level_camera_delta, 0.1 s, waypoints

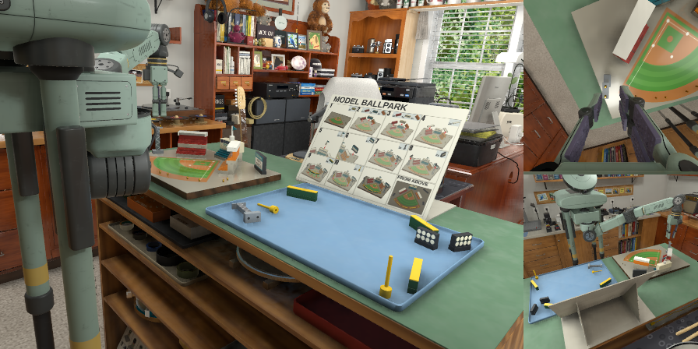R -346 173 1348, 0 100 0, 40 0 -92, 28. Base. Camera 349, 1 27 96, 100 -5 0

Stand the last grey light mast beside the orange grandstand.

R551506422496471507500 B500500500
